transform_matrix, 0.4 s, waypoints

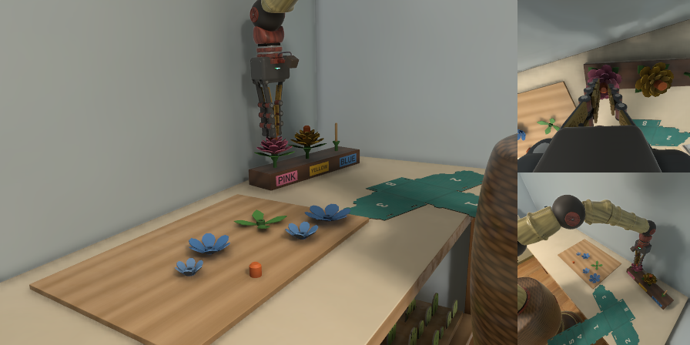R 791 -176 145, -1 0 -100, -7 -100 0, 16. Base. Camera -35 701 350, 69 -68 -26, -71 -70 -5
matrix: 0.997 -0.074 -0.010 0.791 -0.074 -0.997 -0.003 -0.176 -0.010 0.004 -1.000 0.145; gripper: 0.016
base: 0.000 0.000 0.000

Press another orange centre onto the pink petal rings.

matrix: 0.997 -0.074 -0.004 0.791 -0.074 -0.997 -0.005 -0.176 -0.003 0.006 -1.000 0.147; gripper: 0.027
